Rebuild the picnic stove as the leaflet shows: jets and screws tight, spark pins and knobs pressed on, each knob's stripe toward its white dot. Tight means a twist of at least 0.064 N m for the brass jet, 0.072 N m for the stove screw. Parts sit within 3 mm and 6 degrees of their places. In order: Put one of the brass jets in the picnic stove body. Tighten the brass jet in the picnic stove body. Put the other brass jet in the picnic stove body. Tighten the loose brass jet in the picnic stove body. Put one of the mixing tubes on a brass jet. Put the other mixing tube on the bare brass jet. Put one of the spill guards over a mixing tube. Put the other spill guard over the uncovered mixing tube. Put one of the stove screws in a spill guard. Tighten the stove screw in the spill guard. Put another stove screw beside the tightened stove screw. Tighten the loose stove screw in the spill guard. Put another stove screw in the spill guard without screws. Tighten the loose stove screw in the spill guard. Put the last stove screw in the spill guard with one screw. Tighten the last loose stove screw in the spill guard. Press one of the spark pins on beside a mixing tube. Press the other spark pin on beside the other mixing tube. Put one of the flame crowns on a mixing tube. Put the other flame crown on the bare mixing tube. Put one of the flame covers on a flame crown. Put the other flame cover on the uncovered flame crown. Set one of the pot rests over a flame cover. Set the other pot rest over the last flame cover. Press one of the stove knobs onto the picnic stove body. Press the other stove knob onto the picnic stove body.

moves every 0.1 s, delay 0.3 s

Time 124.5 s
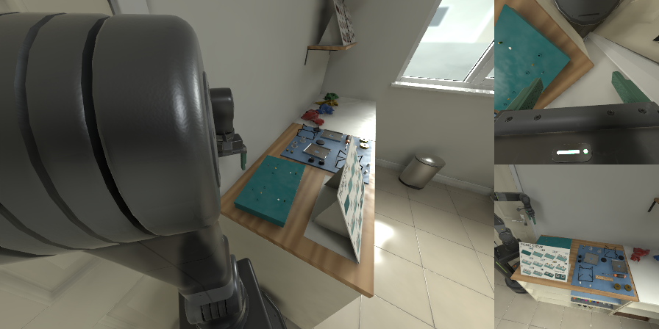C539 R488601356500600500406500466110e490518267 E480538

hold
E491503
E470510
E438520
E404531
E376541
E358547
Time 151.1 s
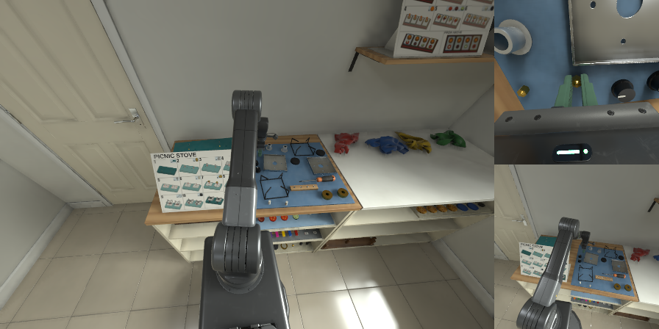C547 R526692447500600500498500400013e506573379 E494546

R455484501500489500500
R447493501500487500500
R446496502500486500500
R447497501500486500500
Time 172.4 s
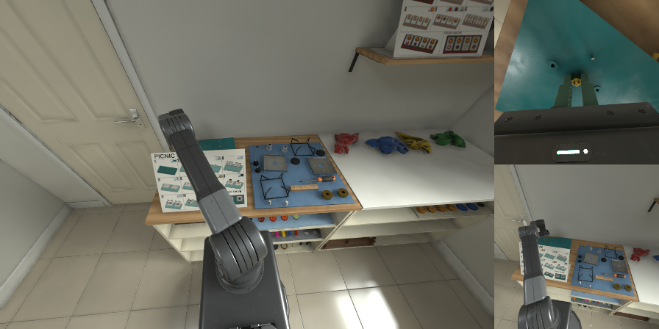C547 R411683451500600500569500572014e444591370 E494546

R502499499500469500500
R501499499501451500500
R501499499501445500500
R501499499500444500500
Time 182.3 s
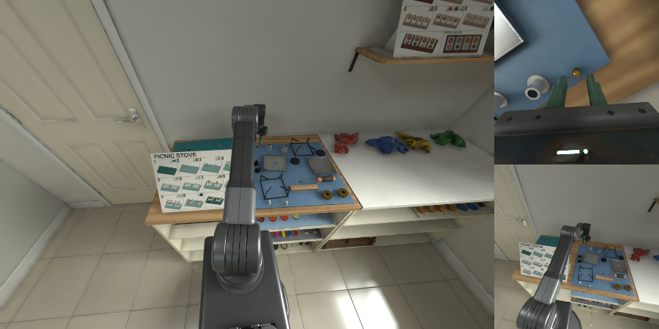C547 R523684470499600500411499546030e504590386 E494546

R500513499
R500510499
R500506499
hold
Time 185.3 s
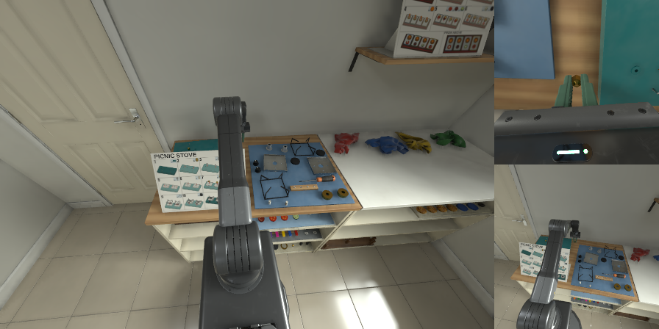C547 R496678466500600500402500481013e488579382 E494546

R473495494500481500500
R473495494500481500500
R473495495500482500500
R473496495500482500500
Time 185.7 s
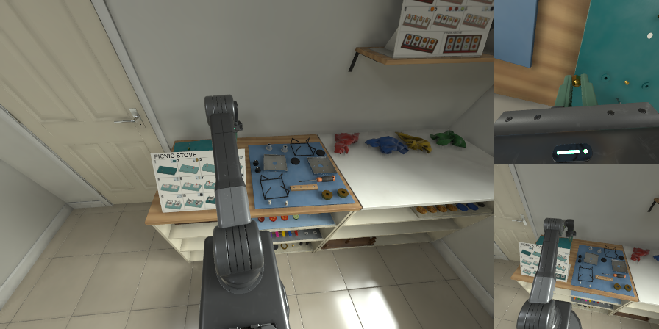C547 R484677464500600500411500455013e482577380 E494546

R473497495500481501500
R475500495500482500500
R477503495500484500500
R484508496500489500500
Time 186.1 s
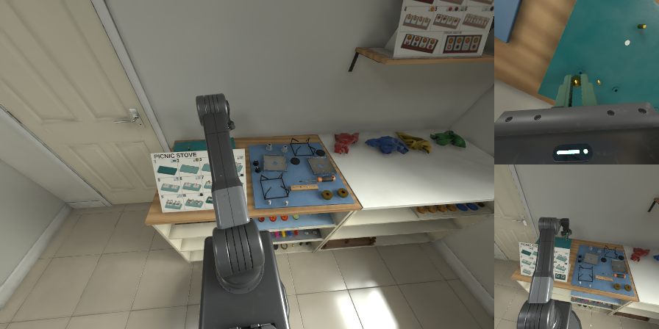C547 R471675462501600500429501429013e476576378 E494546

R491510497500494500500
R497507498500497500500
hold
hold
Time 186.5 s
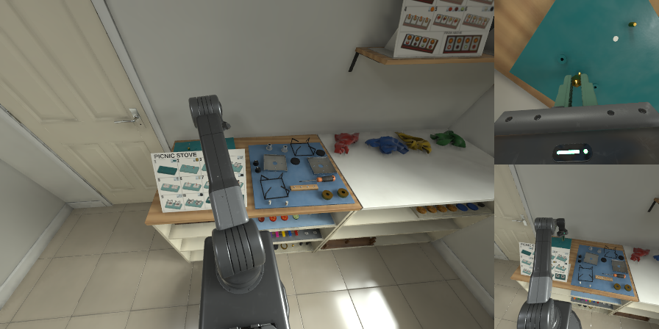C547 R461677460501600500447500415013e471577377 E494546

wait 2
R501499500
R502499500
R502499499
hold
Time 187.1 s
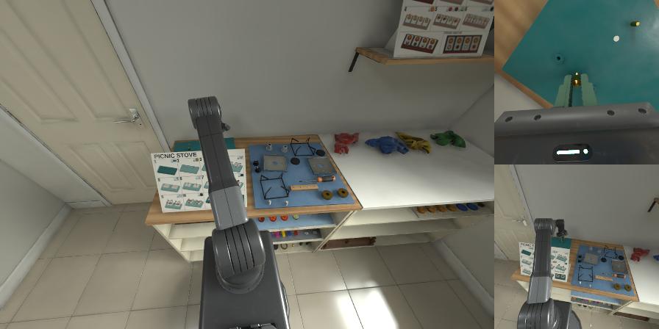C547 R460679460501600500449500414013e470578377 E494546

hold
hold
R500500499
R500502498
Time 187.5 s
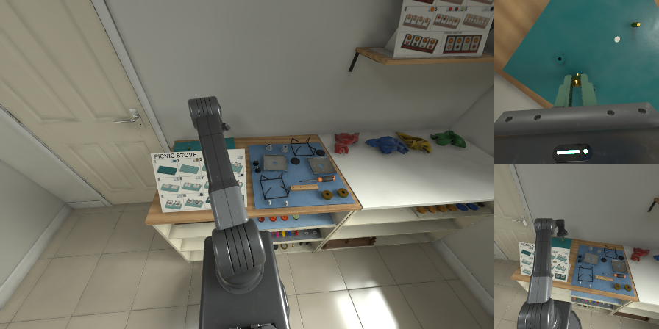C547 R461679460501600500449500414013e470578377 E494546

R499504498500500501500
R499504498
R500504499
R501504499
R501504499
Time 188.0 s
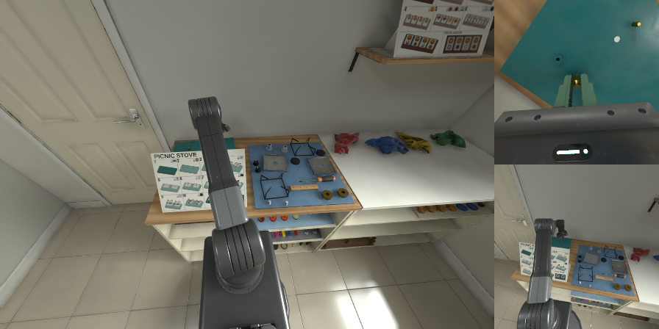C547 R460680459500600500449500414013e470578377 E494546

R501504499
R500503499
hold
hold
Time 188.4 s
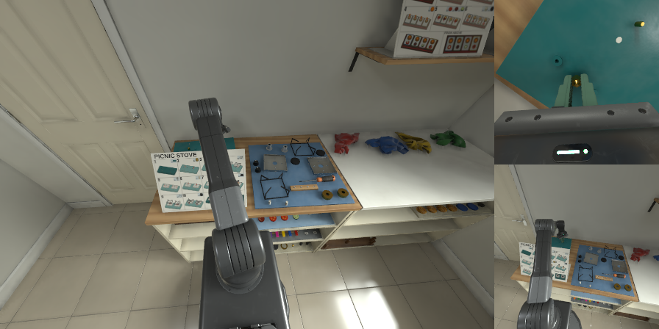C547 R460682459500600500449500414013e470579378 E494546

R500500499500508500500
R500499499500518500500
R500499499500535500500
R500499499500550500500
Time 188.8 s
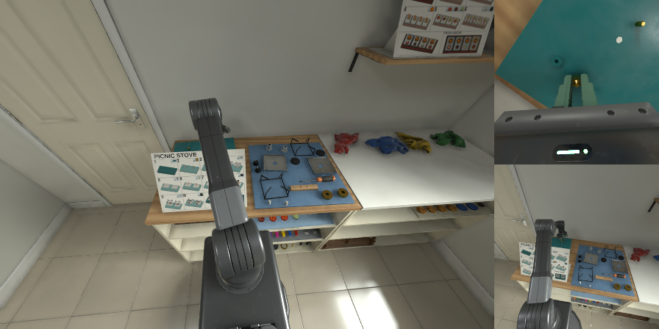C547 R460682460500600500448500414013e470580378 E494546

R500499499500557500500
R500499499500559500500
R500499499500559500500
R500499499500559500500
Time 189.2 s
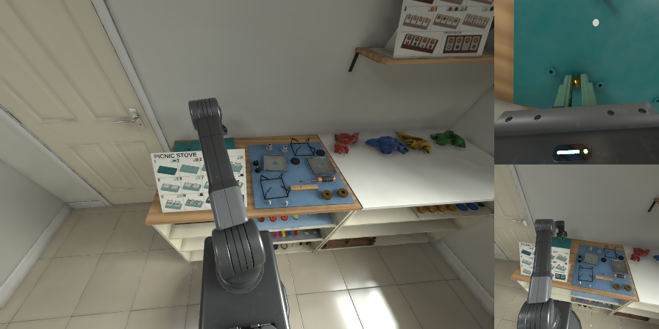C547 R460682459500600500410500457013e470580378 E494546

R499499499500559500500
R499499499500559501500
R499499499500559501500
R499499499500559500500
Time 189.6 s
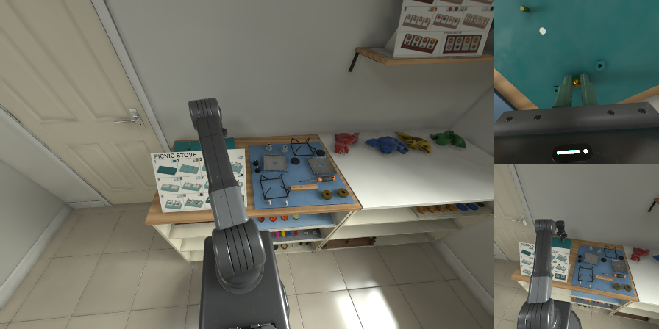C547 R460682459500600500409500541013e470580378 E494546

R499499499500559500500
R499499499500559501500
R499499500500559501500
R499499500500559500500
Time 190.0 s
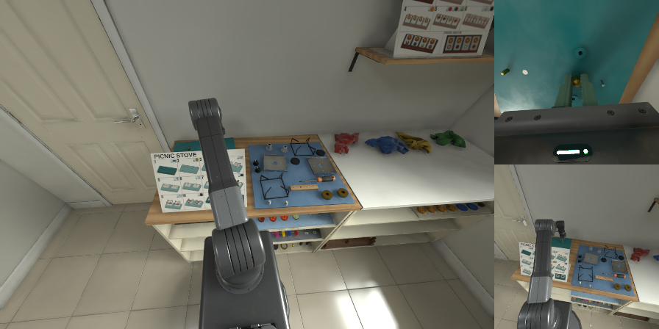C547 R460682459500600500462500593013e470580378 E494546

R499499500500559500500
R499499500501555500514
R499499500501535500510
hold
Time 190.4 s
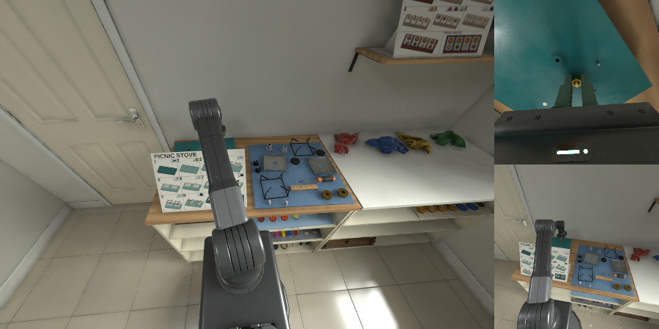C547 R460682459500600499547500588013e470580378 E494546

hold
hold
hold
R501499499500496501500
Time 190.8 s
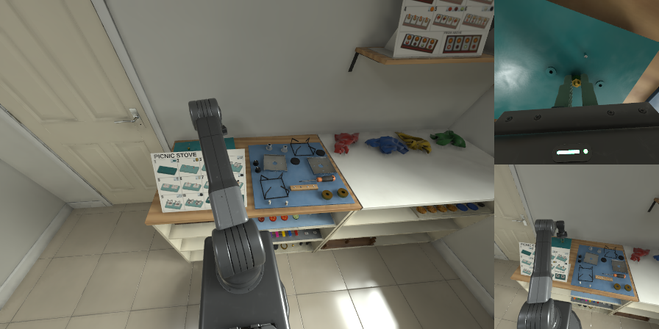C547 R460682460500600500585500553016e469580378 E494546

R501499499500476501500
R501499499500454500500
R501499498500443500500
R501499498500441500500
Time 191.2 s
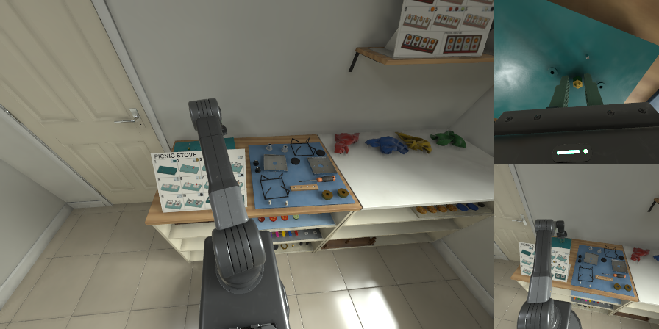C547 R460682460500600500581500558023e470580378 E494546

R501499499501441500500
R501499500501441500500
R500499499500441500500
R500500499500441500500
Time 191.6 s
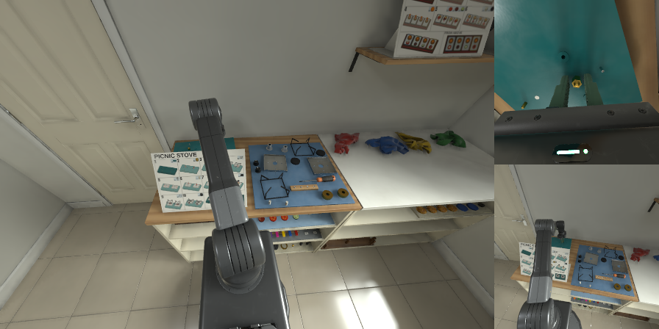C547 R460682459500600500512500599023e470580378 E494546

R500500499500441500500
R501499499500441500500
R501499499500441500500
R501499499500441500500
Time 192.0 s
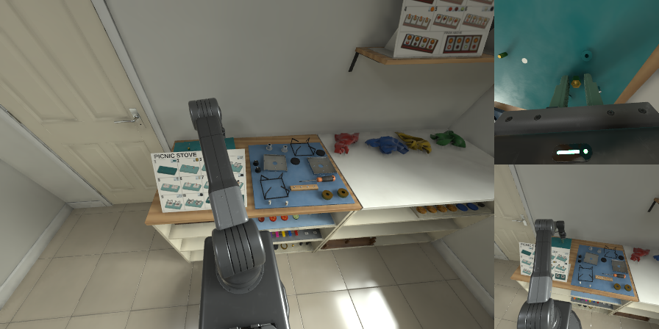C547 R460682459500600500432500573023e470580378 E494546

R501499499500441500500
R500499499500441500500
R500499499501441500500
R500499499501441500500
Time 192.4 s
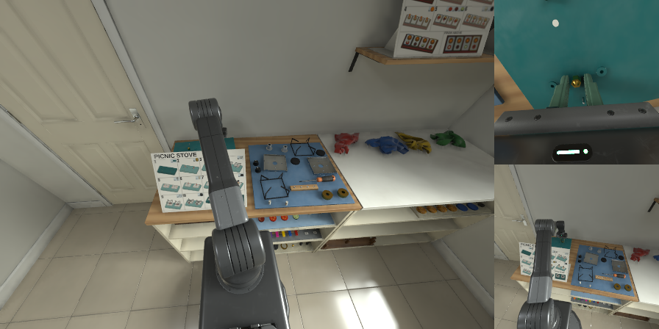C547 R460682459500600500400500506023e470580378 E494546

R501498499500441500500
R501499499500441500500
R501500499500441500500
R501499499500441500500
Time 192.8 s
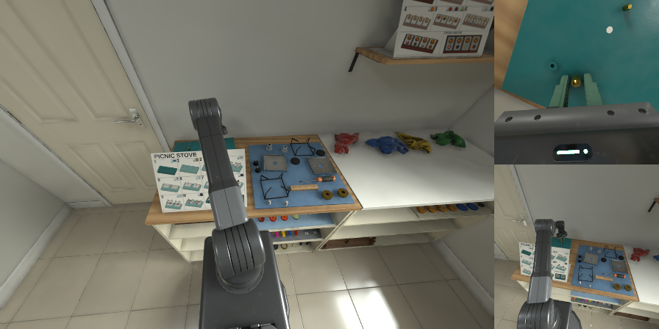C547 R460682459500600500440500420023e470580378 E494546

R500499500501441500500
R500499499501441500500
R500499499500441500500
R501499499500445500487
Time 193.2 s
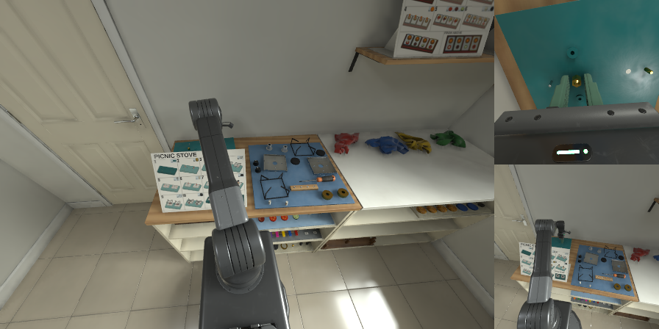C547 R460682459500600499511499401023e470580378 E494546

R501499499500465500500
R501499499501487500500
hold
R500499499500500500500
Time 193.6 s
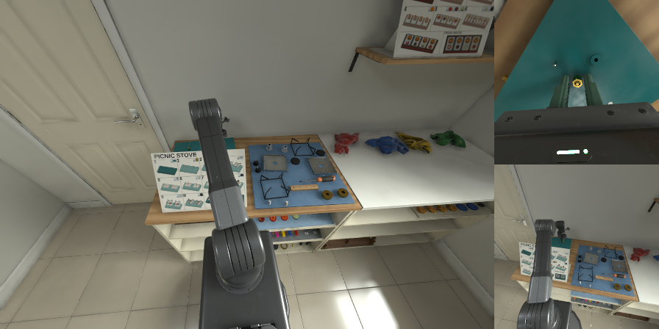C547 R460683459500600500586500449023e470580378 E494546

hold
R500499499500504500500
R500499499500525500496
R500499499500546500500
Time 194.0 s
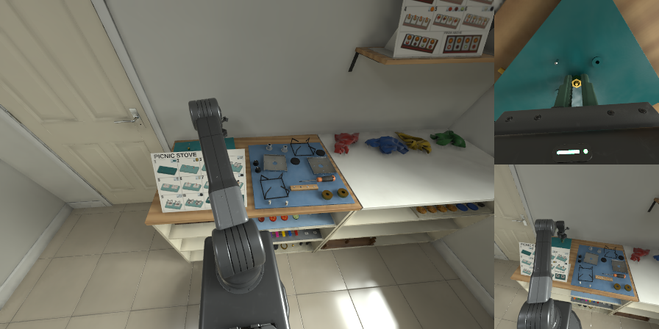C547 R460682459500600500588500453013e470580378 E494546

R500499499500557500500
R500499499500559500500
R500499499500559500500
R500499499500559500500
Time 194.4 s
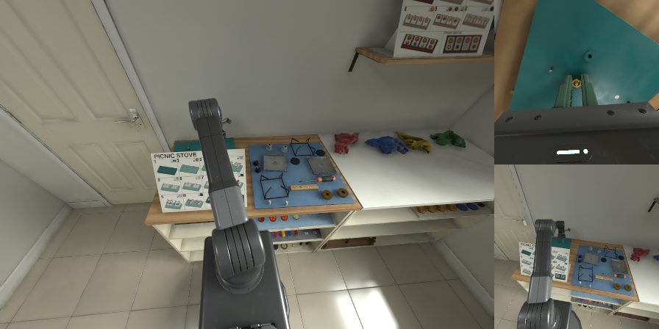C547 R460682459500600500567500426013e470580378 E494546

R500499499500559500500
R500499499500559500500
R500499499500559500500
R500499499500559500500
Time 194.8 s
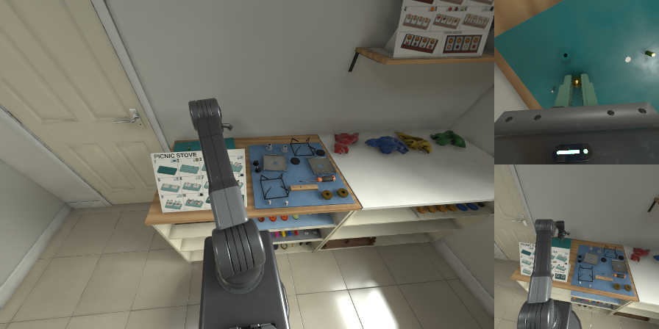C547 R460683459500600500486500401013e470580378 E494546

R500499499500559500500
R500499499500559500500
R500499499500559500500
R500499499500559500500
